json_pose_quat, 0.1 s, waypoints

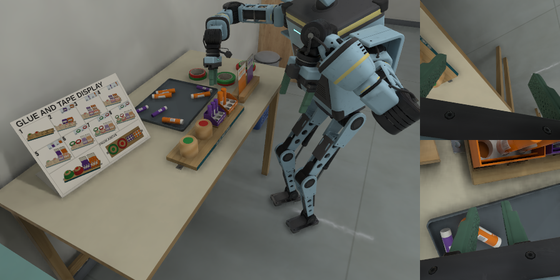R 480 -194 107, 14 34 -93, 62 70 35, 30. L 394 341 307, 20 1 -98, 0 100 1, 110. Base. Camera 893 1046 833, -23 -74 -64, -95 32 -3
{"right": {"position": [0.480, -0.194, 0.107], "rotation": [0.007, 0.337, 0.923, 0.185], "gripper": 0.030}, "left": {"position": [0.394, 0.341, 0.307], "rotation": [0.100, 0.001, 0.995, 0.005], "gripper": 0.110}, "base": [0.000, 0.000, 0.000]}

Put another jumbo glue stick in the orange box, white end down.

{"right": {"position": [0.484, -0.210, 0.096], "rotation": [0.054, 0.247, 0.959, 0.132]}, "left": {"rotation": [0.105, 0.001, 0.994, 0.003]}, "base": [0.000, 0.001, -0.001]}
